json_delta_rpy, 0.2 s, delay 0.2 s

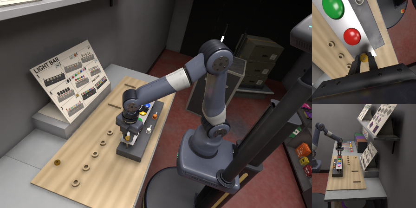R 431 176 141, -1 0 -100, -98 21 1, 24. Base. Camera 266 674 795, 11 -77 -63, -95 -28 17

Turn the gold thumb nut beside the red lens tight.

{"arm": {"position": {"x": -0.3, "y": -0.1, "z": 0.0}, "rotation": {"roll": 0.2, "pitch": 0.2, "yaw": -12.7}, "grip": 0.35}}
